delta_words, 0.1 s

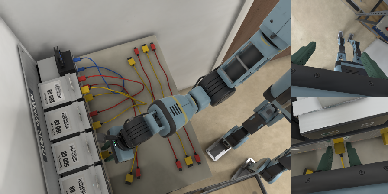R -136 984 165, -55 82 -18, -32 0 95, 33. L 472 645 -75, 0 100 0, -66 0 75, 110. Camera 1030, 0 93 36, 100 0 0

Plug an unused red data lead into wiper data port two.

R right 2 up 4 away 1 tipaway 0 L right 0
